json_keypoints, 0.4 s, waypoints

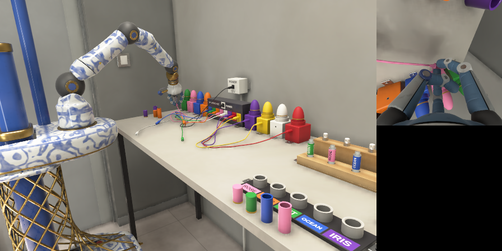R 648 221 70, 23 38 -89, 47 76 45, 17, tips 0 28 103, 7 -2 143, -13 2 145. Base. Camera -72 -1207 360, 47 84 -26, 86 -50 -7
{"arm": {"points": [620.0, 175.5, 177.3, 639.3, 207.5, 61.8, 656.6, 235.2, 78.1], "thumb": [0.0, 28.2, 102.8], "index": [7.0, -1.7, 142.6], "middle": [-13.3, 1.8, 144.7]}, "base": [0.0, 0.0, 0.000]}

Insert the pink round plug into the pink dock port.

{"arm": {"points": [606.6, 239.0, 170.5, 639.4, 258.8, 55.5, 664.9, 275.1, 70.5], "thumb": [0.0, 28.1, 102.8], "index": [-12.4, -3.2, 130.9], "middle": [2.9, -1.3, 136.4]}, "base": [-0.1, -0.2, 0.000]}
